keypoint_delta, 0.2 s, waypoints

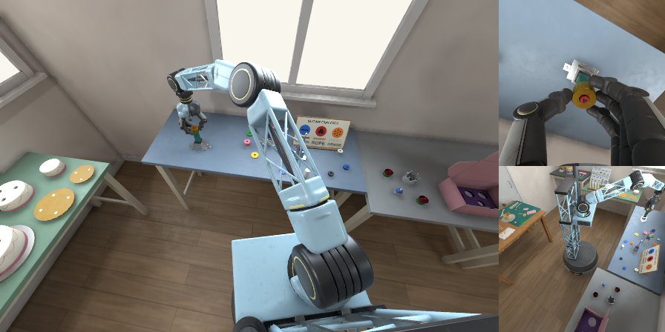R -305 732 794, 0 100 0, -98 0 -21, 39, tips 0 -28 175, 30 20 176, 0 34 179, -30 20 176. Base. Camera 1686, 0 81 59, 100 0 0

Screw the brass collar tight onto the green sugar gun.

R500499498486501480514501521t500511496i500501500m500484496r500501500 B500500500
